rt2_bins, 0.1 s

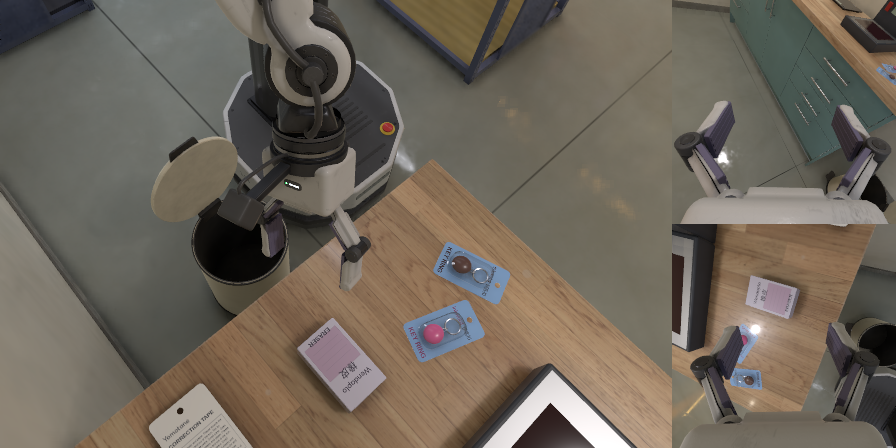R 573 -529 1081, 39 -30 -87, -91 -30 -30, 84. L 580 315 1060, 78 -53 -32, -46 -84 28, 96. Camera 710 -659 1593, -27 32 -91, 67 74 6

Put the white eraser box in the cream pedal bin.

0 136 127 122 118 129 156 32 128 128 128 128 128 128 0
